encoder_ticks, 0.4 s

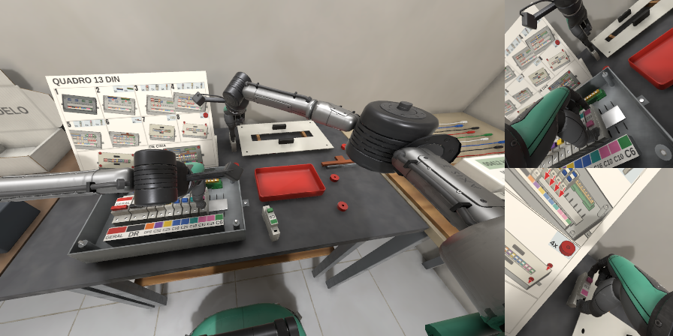R joints 93 15 -87 62 58 -64 51, 682 -26 66, 0 0 -100, 100 5 0, 35, tips 15 13 125, 15 81 125, 7 44 75, -10 40 66, -21 39 60. L joints 95 47 -94 135 46 -86 92, 411 67 62, 1 -2 -100, -100 -1 -1, 23, tips 15 -20 124, 15 -72 125, 6 -45 63, -10 -42 56, -22 -42 51. Torso joints 234. Base. Head -9 38. Camera 141 -14 427, 69 -12 -72, -15 -99 2
3106,2219,1053,2758,2703,1324,2630,35,15,13,125,15,81,125,7,44,75,-10,40,66,-21,39,60,3124,2578,974,3586,2573,1070,3096,23,15,-20,124,15,-72,125,6,-45,63,-10,-42,56,-22,-42,51,234,0,0,2048,1947,2481

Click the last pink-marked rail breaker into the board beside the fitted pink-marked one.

3099,2222,1052,2762,2698,1331,2630,9,15,26,125,15,67,125,7,44,74,-10,41,65,-21,39,60,3129,2577,984,3593,2587,1055,3094,8,17,-42,119,18,-51,120,6,-45,63,-10,-42,56,-22,-42,51,234,0,0,2048,1948,2481
